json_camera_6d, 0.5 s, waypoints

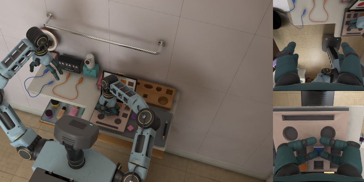R -160 123 1753, -12 76 64, -96 -26 12, 5, tips 19 -11 108, 19 10 108, -19 9 105, -19 -9 105. L -421 -93 1520, -5 58 81, 94 29 -15, 112, tips 19 66 131, 19 -66 131, -19 -66 131, -19 66 131. Base. Camera 1525, 6 -58 -81
{"right": {"position": [-0.160, 0.123, 1.753], "rotation": [-0.253, 0.601, -0.758, -0.960, -0.255, 0.117], "gripper": 0.005, "thumb": [0.019, -0.011, 0.108], "index": [0.019, 0.010, 0.108], "middle": [-0.019, 0.009, 0.105], "ring": [-0.019, -0.009, 0.105]}, "left": {"position": [-0.421, -0.093, 1.520], "rotation": [0.324, -0.758, 0.566, 0.944, 0.294, -0.147], "gripper": 0.112, "thumb": [0.019, 0.066, 0.131], "index": [0.019, -0.066, 0.131], "middle": [-0.019, -0.066, 0.131], "ring": [-0.019, 0.066, 0.131]}, "base": [0.000, 0.000, 0.000]}

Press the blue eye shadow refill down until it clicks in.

{"right": {"position": [-0.161, 0.134, 1.765], "rotation": [-0.252, 0.596, -0.762, -0.960, -0.254, 0.118], "gripper": 0.001, "thumb": [0.019, -0.010, 0.107], "index": [0.019, 0.008, 0.107], "middle": [-0.019, 0.008, 0.107], "ring": [-0.019, -0.008, 0.107]}, "left": {"position": [-0.421, -0.094, 1.521], "rotation": [0.324, -0.757, 0.567, 0.944, 0.294, -0.147], "gripper": 0.112, "thumb": [0.019, 0.066, 0.131], "index": [0.019, -0.066, 0.131], "middle": [-0.019, -0.066, 0.131], "ring": [-0.019, 0.066, 0.131]}, "base": [0.000, 0.000, 0.000]}
